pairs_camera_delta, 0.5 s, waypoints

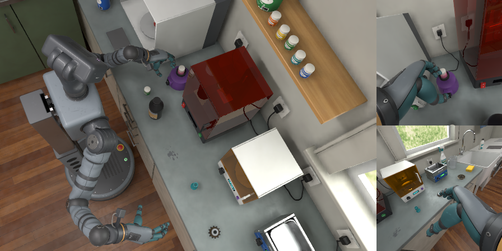R -128 331 1172, 29 -30 91, 83 55 -9, 96, tips 15 -12 123, 21 106 124, 4 106 125, -13 107 122, -28 104 102. L -102 -257 1491, 23 48 85, -77 62 -15, 56, tips 15 -11 124, 24 -82 125, 6 -82 126, -10 -40 65, -22 -39 59. Camera 2347, 13 -34 -93

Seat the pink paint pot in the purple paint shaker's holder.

R: position x=+0 y=-1 z=+0 rotation rx=+0.0 ry=+0.1 rz=+0.0 thumb thumb_x=+0 thumb_y=+0 thumb_z=+0 | L: position x=-40 y=+19 z=-5 rotation rx=-0.1 ry=-0.4 rz=+0.3 grip=-1 thumb thumb_x=+0 thumb_y=+0 thumb_z=+0 index index_x=+0 index_y=+0 index_z=+0 middle middle_x=+0 middle_y=+0 middle_z=+0 ring ring_x=+0 ring_y=+0 ring_z=+0 little little_x=+0 little_y=+1 little_z=+0
